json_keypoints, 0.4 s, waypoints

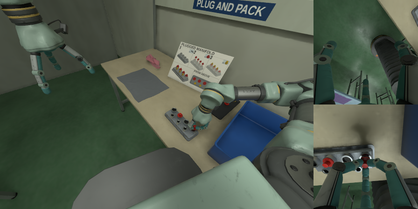R 320 -329 76, 1 4 -100, -93 37 0, 12, tips 0 -15 146, 11 5 145, -13 7 147. L 520 154 385, 0 0 -100, 0 -100 0, 142, tips 0 82 147, 71 -41 147, -71 -41 147. Base. Head -20 48. Camera 99 -29 602, 63 -23 -75, -34 -94 0
{"right": {"points": [318.5, -333.9, 196.0, 334.9, -334.6, 76.1, 305.0, -322.8, 76.2], "thumb": [0.0, -15.5, 145.6], "index": [11.2, 5.3, 144.6], "middle": [-12.6, 7.0, 146.7]}, "left": {"points": [519.9, 153.7, 505.2, 519.8, 72.6, 385.2, 519.9, 234.7, 385.2], "thumb": [0.0, 82.0, 146.6], "index": [71.1, -41.0, 146.5], "middle": [-71.1, -41.0, 146.5]}, "base": [0.0, 0.0, 0.000], "head": [-0.348, 0.838]}

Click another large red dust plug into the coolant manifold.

{"right": {"points": [318.3, -333.9, 170.0, 329.3, -332.4, 50.1, 310.7, -325.0, 50.2], "thumb": [0.0, -8.4, 142.1], "index": [2.2, 1.3, 139.8], "middle": [-0.6, 0.1, 139.6]}, "left": {"points": [520.5, 154.0, 505.3, 520.4, 72.7, 385.5, 520.6, 234.8, 385.2]}, "base": [-0.2, -0.1, -0.001]}
